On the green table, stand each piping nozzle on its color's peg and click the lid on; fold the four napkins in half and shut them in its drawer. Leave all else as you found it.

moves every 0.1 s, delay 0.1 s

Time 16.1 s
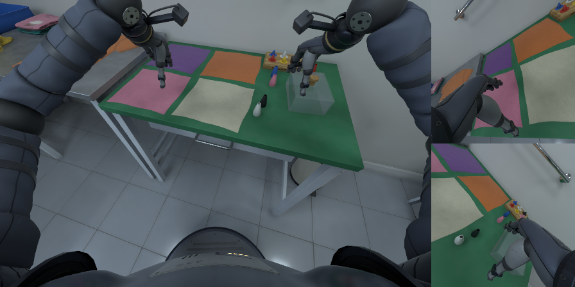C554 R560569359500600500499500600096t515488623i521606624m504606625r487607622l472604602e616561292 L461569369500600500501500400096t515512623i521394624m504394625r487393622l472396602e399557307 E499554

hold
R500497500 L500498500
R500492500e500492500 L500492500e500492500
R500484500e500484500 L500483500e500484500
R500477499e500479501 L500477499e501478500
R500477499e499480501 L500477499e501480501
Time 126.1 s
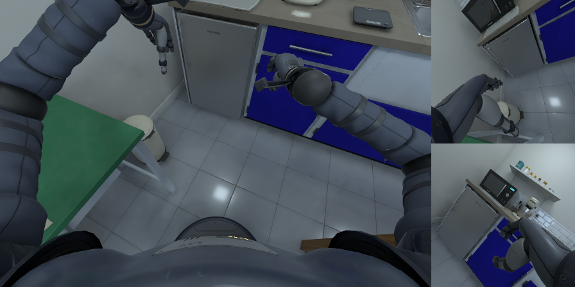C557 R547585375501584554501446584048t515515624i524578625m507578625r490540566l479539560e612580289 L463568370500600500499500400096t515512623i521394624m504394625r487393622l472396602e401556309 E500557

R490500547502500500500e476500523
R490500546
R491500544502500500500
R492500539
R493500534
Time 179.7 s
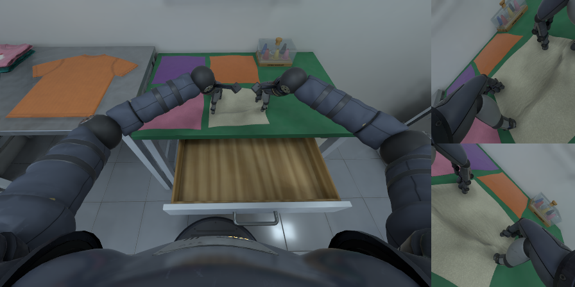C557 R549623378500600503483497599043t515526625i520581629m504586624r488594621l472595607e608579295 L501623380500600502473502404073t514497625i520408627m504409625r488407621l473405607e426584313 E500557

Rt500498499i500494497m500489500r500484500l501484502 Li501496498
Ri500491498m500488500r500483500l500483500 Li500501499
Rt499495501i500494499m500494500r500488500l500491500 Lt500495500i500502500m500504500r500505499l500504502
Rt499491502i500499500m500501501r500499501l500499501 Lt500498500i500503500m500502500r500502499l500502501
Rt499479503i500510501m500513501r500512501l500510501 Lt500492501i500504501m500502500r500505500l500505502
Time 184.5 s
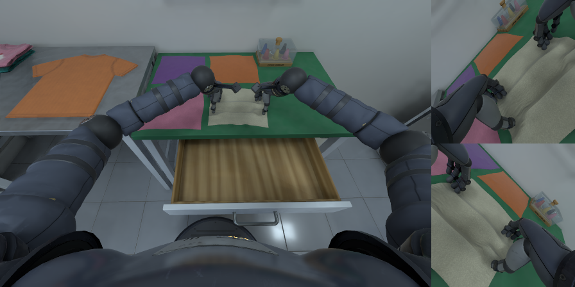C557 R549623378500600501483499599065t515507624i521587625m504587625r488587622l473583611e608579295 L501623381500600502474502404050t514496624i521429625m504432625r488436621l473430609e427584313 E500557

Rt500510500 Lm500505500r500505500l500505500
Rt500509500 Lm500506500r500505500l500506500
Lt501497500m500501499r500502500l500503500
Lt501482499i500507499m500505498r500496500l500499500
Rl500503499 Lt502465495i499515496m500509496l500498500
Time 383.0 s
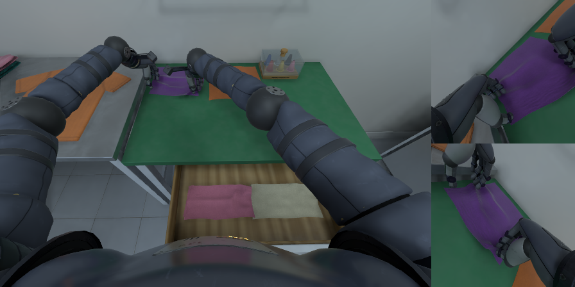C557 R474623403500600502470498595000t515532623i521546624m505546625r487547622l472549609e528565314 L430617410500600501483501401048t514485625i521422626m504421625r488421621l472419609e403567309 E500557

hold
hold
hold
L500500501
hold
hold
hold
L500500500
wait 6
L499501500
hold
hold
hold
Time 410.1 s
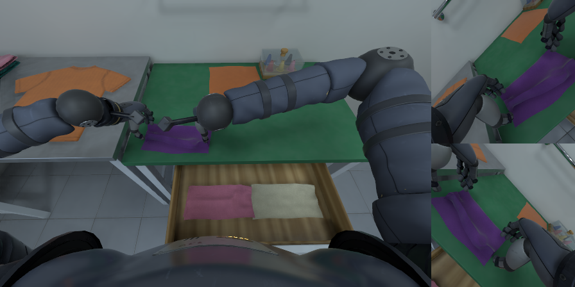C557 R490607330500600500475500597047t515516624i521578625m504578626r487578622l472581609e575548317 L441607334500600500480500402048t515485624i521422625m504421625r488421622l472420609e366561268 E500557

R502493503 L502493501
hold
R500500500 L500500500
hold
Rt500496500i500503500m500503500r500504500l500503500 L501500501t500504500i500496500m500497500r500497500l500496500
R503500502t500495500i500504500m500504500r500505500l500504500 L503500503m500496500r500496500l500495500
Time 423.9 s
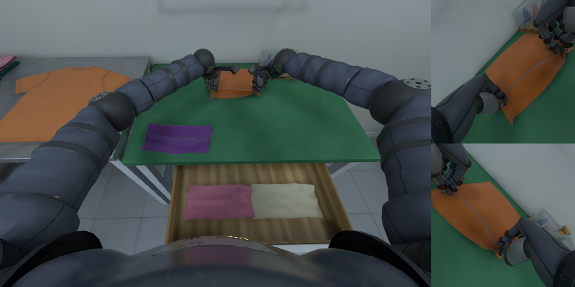C557 R547623402499600502477498597000t514537622i521549625m503554624r487547622l473549610e593558310 L500621401501600502479502402006t514458624i520439627m503436627r486431624l469431612e438571318 E500557

L500494501t501535501i501481499m501479499r502483497l502483498
L500495501i500489498m501490498r501492498l502490498
L500496501m501495499r501497499
L501497501
L501498502i500498500
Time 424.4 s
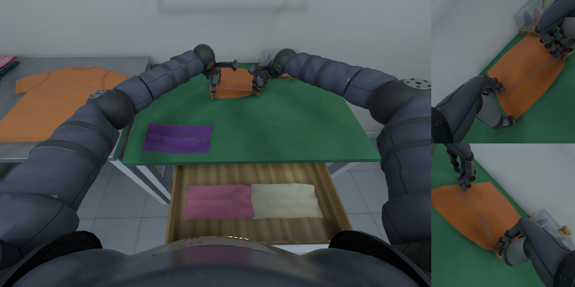C557 R547623402499600502477498597000t514537622i521549625m503554624r487547622l473549610e593558310 L500618401501600502479502402064t515493625i521414625m504414625r488413621l472411609e438570319 E500557

hold
L500500502
L501500502
L501500502
L501500502
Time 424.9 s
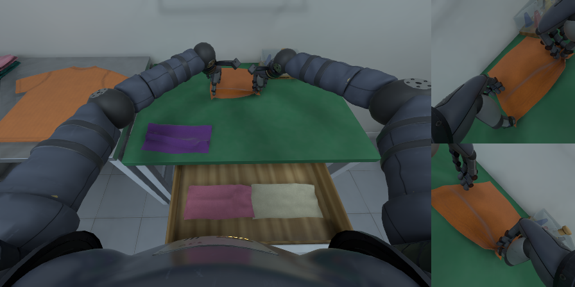C557 R547623402499600502477498597000t514537622i521549625m503554624r487547622l473549610e593558310 L501618402501600502479502402065t515493625i521413625m504414625r488413621l472411609e439569319 E500557

hold
L501501502
L501501503
hold
L501500502
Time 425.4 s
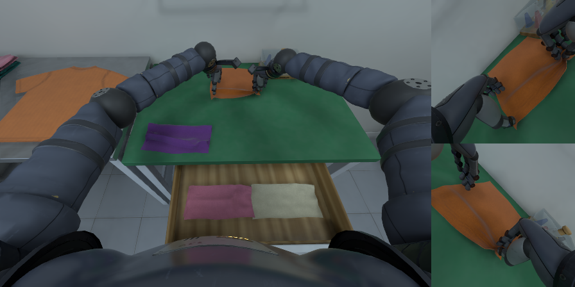C557 R547623402499600502477498597000t514537622i521549625m503554624r487547622l473549610e593558310 L501618403501600502479502402065t515493625i521413625m504414625r488413621l472411609e440569319 E500557

L501501502
hold
L500502502
L500503502
L500504501
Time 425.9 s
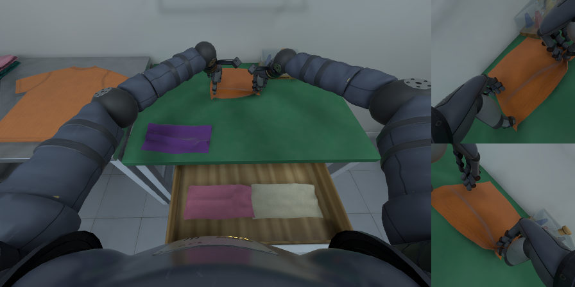C557 R547623402499600502477498597000t514537622i521549625m503554624r487547622l473549610e593558310 L502618403501600502479502402065t515493625i521413625m504414625r488413621l472411609e442569319 E500557

L500506501
L500507501
L500507501
L500506501
L500505500
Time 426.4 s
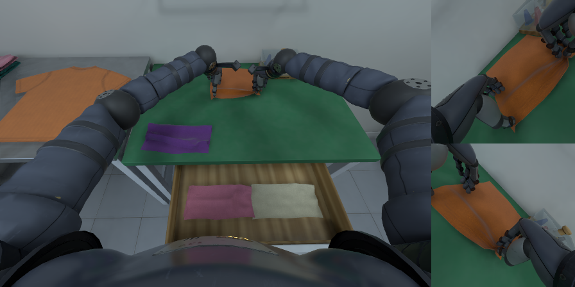C557 R547623402499600502477498597000t514537622i521549625m503554624r487547622l473549610e593558310 L501621404501600502479502402065t515493625i521413625m504414625r488413621l472411609e442571319 E500557

hold
L500501501
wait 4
L500501501
hold
hold
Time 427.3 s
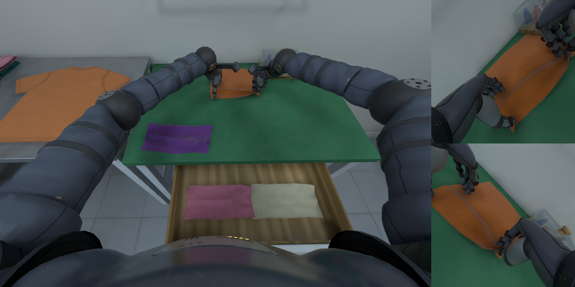C557 R547623402499600502477498597000t514537622i521549625m503554624r487547622l473549610e593558310 L501622404501600502479502402065t515493625i521413625m504414625r488413621l472411609e442571318 E500557

L500502500
L500503500
L500504501
L500505501
L500505501
L500505500
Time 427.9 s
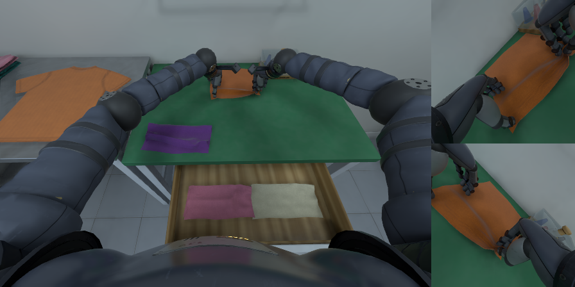C557 R547623402499600502477498597000t514537622i521549625m503554624r487547622l473549610e593558310 L502623404501600502479502402065t515494625i521413625m504414625r488413621l472411609e443571318 E500557

L499506500t500499499
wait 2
Lt500499500
hold
L500506501t500498501
hold
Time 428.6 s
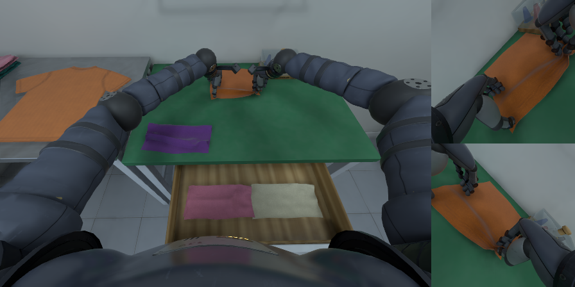C557 R547623402499600502477498597000t514537622i521549625m503554624r487547622l473549610e593558311 L502623404501600501479502402065t515494624i521413625m504414625r488413621l472411609e443571319 E500557

hold
Lt501494500i500504500m500504500r500504500l500502500
Li500505500m500505500r500505500l500503500
L499506500i500505500m500505500r500505500l500502500
L499506500500500500500i500505500m500505500r500505500l500499499
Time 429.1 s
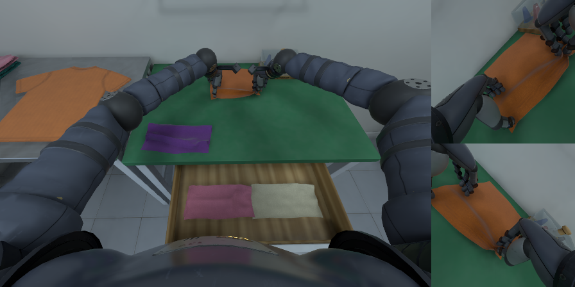C557 R547623402499600502477498597000t514537622i521549625m503554624r487547622l473549610e593558311 L502623404501600501479501402061t514493624i521417625m504417625r488417621l473416611e444571319 E500557

Lt501494500i500505500m500505500r500505500
L499507501i500505500r500505500l499497498
Lt501498500i500505500m500505500r500505500l499492498
Li500505500m500505500r500505500
L499506501i500505500m500505500r500505500
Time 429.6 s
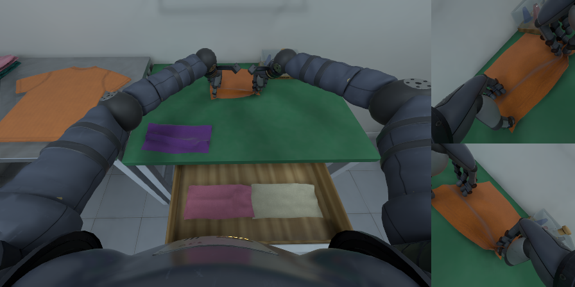C557 R547623402499600502477498597000t514537622i521549625m503554624r487547622l473549610e593558311 L502623404501600501479501402056t514493624i521423626m504421625r488424622l473414610e443571319 E500557

Li500506500m500505500r500505500
L499507500m500505500r500505500
Li500507500m500505500r500505500
Li500502500m500505500r500505500
Li500502499m500505500r500505500
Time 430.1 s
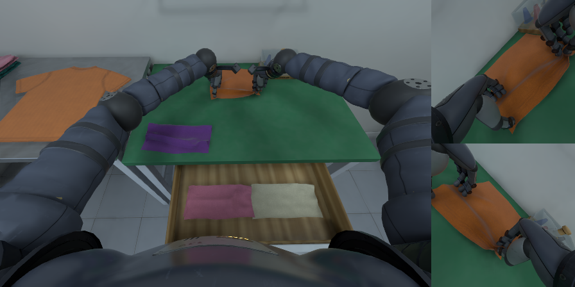C557 R547623402499600502477498597000t514537622i521549625m503554624r487547622l473549610e593558311 L502623404501600502479502402053t515494624i521425626m504427625r488432622l472410609e443571319 E500557

Lm500505500r500505500
Lm500505500r500505500
Lt500496501m500501500r500499500
Lt501480499i500508499m500505499r500496500
Lt502464494i500516497m500509497l500501500
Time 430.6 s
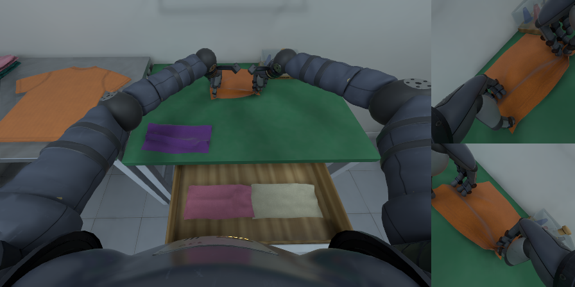C557 R547623402499600502477498597000t514537622i521549625m503554624r487547622l473549610e593558311 L502623404501600502479502402050t515493624i521427625m504430626r488437622l472410609e443571319 E500557

L499506500t504453487i499521494m500512495l500502501
Lt505456486i499518494m500512496r500504500l500502501
L499504501i499515495m500512498r500509500l500502501
L499504500t502485494i500514496m500510499r500509500l500501500
Lt502484493i500517495m500509499r500508500
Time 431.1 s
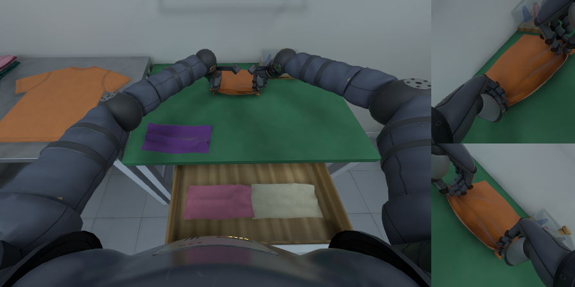C557 R547623402499600502477498597000t514537622i521549625m503554624r487547622l473549610e593558310 L502624404501600501479502402000t517456618i520442622m504446622r488440622l472413610e443572318 E500557

L499505499t502482491i500519494m501509498r500506500
L499506499t502480490i499519493m501509497r500506500l500501500
Lt502479489i499521492m501510497r500505500
L499507498t502477488i499521491m500510496r500504500
Li502522491m501510496r500503500l500501500
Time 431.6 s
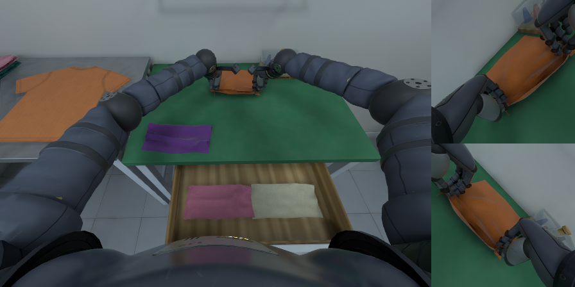C557 R547623402499600502477498597000t514537622i521549625m503554624r487547622l473549610e593558310 L502623404501600502478502402000t517456619i517444624m504449624r488449622l472414610e443572318 E500557

Lt503476487i502523490m501510495r500503500
L501507498i499524490m501508497
L501507498t501476487m501508497l500501500
L501507498t501475486i498525489
Lt501474486i498526489m501507497
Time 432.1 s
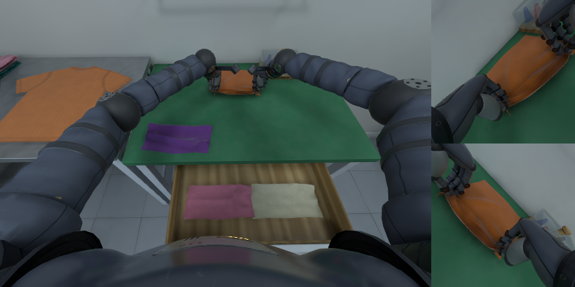C557 R547623402499600502477498597000t514537622i521549625m503554624r487547622l473549610e594558311 L501623404501600502479503402000t520457620i521444626m506455623r488453622l472416610e442572318 E500557

L501507497
Lt501473485i497526488m499509495l500501500
Lt501471484i498528487
L500507498
Li497528487m500507496
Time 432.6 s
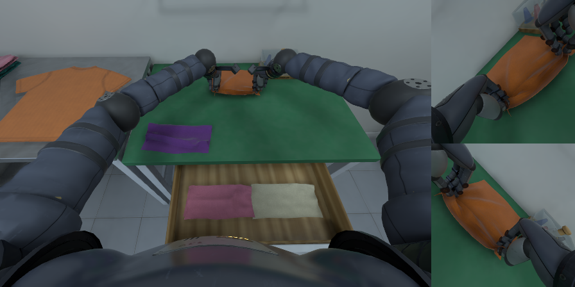C557 R547623402499600502477498597000t514537622i521549625m503554624r487547622l473549610e594558310 L501623403501600502479503402000t520456621i521444627m505457623r488453622l472417610e442572318 E500557

L500507498
L500506498t501471483i498529486
L500506498
L500506498i497530486
hold
hold
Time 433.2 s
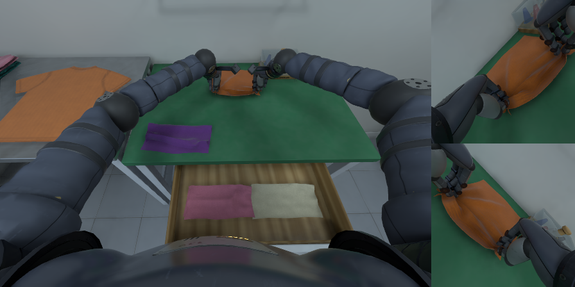C557 R547623402499600502477498597000t514537622i521549625m503554624r487547622l473549610e593558310 L501623403501600502479502402000t520455621i521443627m505460622r488453622l472417610e441572318 E500557

Lt501472484
L500506499499500501500
Lt501475485
Li497532485
hold
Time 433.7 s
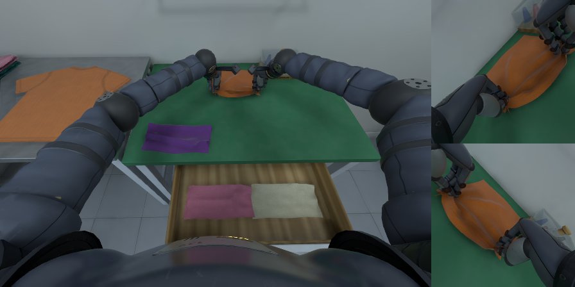C557 R547623402499600502477498597000t514537622i521549625m503554624r487547622l473549610e593558310 L501623402500600502479502402000t520450619i521443628m505461621r488453622l472417610e441572318 E500557

hold
R501501501 L500504499
R501498500 L500501499
R501495499 L500498499
R501491499 L500493498
R500489498 L499488497
R500488497 L499486498
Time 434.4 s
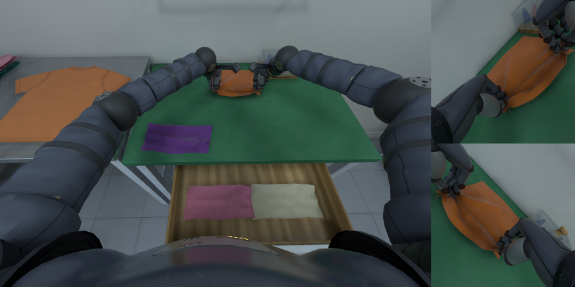C557 R547620401499600502477498597000t514537622i521550625m503554624r487547622l473549610e594557309 L501621401500600501479501402000t520450619i522443628m505461621r488453622l472417610e440571318 E500557

R501487498499500499500 L500487498t501476485
R501487498 L500487498
R500488498 L500486498
R500489498 L499488498
R500493498 L499493499
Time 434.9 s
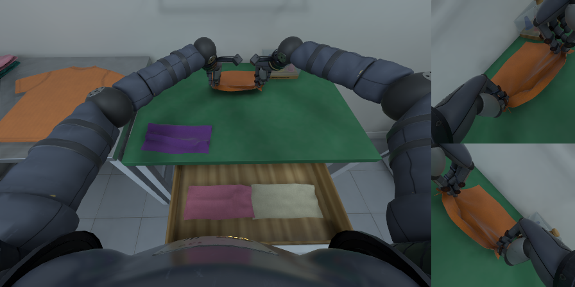C557 R547613400500600501477499597000t514537622i521550625m503554624r487547622l473549610e596553309 L501613400500600501479501402000t520450619i522443628m505461621r488453622l472417610e438568319 E500557

R500498499
hold
hold
hold
R500497499 L500497498499500500500
R501493497 L500493497
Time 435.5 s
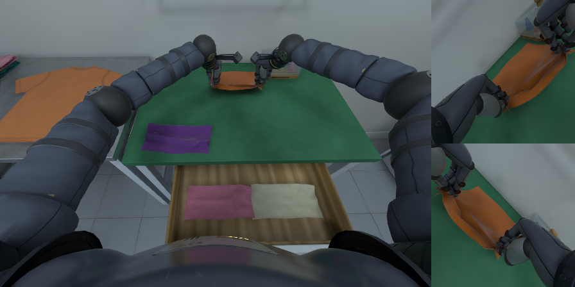C557 R547612400500600501477499597000t514537622i521550625m503554624r487547622l473549610e596553309 L501612400500600501479501402000t520450619i522443628m505461621r488453622l472417610e438568319 E500557

R501488495499500500500 L500489495
R501486494 L501486494499500500500
R502482492498500499500e505487497 L501481492e500496502
R502478490 L501478489498500501500e495487502
R503475487498500500500 L500476485498500501500
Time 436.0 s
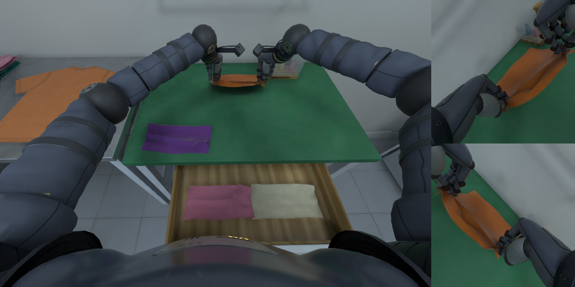C557 R548605396501600499477501597000t514538622i521550625m503554624r487547622l473549610e599550307 L502605396500600499479499402000t520450619i522443628m505461621r488453622l472417610e437566319 E500557

R503473482497500500500 L500473482498500501500
R503473478496500499500 L502473477496500501500
R504475474495500498500 L503474474495500501500
R504476472495500499500e512483489 L503476472494500501500
R504477471495500499500 L504477471494500501500
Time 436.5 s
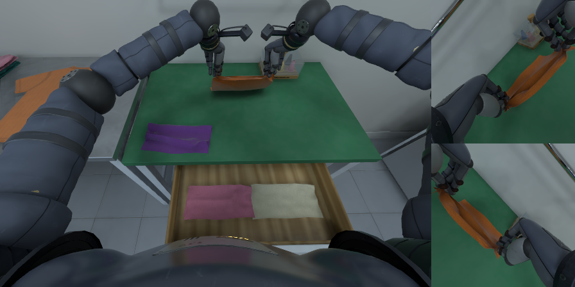C557 R550589383502600492478508597000t514538622i521550625m503554624r487547622l473549610e606540301 L502589383498600492479492403000t519450619i522443627m505461621r488453622l472417610e432557320 E500557

R504479470494500499500 L504479470494500501500
R504480469494500499500 L504480469494500501500
R504482468494500498500 L504483468495500501500e496488500
R505485466494500498500 L504485467495500502500e498490500
R505488465495500499500 L503488465494500502500e499494500
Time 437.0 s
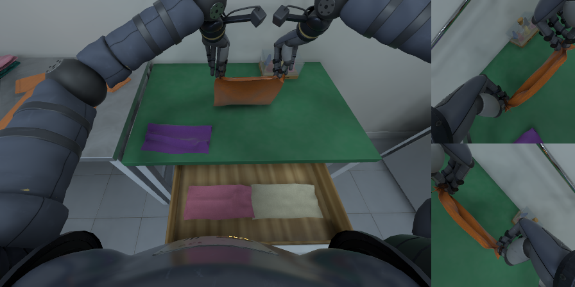C557 R552579365504598482478518596000t514538622i521550625m503554624r487547622l473549610e613535294 L504579365496598483479482404000t519450619i522443627m505461621r488453622l472417610e430552320 E500557

R504490465495499499500 L505490464494500501500e497491500
R504492465494500499500e506496492 L505492465494500501500e496485499
R504493464494500498500m501491496e510497487 L504493465494500501500e498487501
R504494464494500499500e511496485 L504494464494500501500e498486499
R504495464493500499500e510496486 L504495464494500502500e497479498
